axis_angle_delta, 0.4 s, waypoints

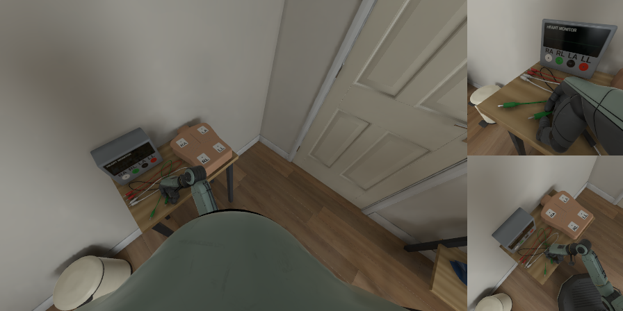R 399 314 0, -39 29 -88, 64 77 -3, 5, tips 22 39 129, 24 74 131, 8 52 89, -14 48 79. Base. Camera 103 -3 749, 60 -2 -80, -3 -100 0

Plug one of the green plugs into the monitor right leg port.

position: -0.5 0.2 -0.2; rotation: 0.00 0.03 1.00 15.6; gripper: 0.5; thumb: 0.0 0.0 0.0; index: 0.0 0.0 0.0; middle: 0.0 0.0 0.0; ring: 0.1 0.1 0.1
base: 0.0 0.0 0.0
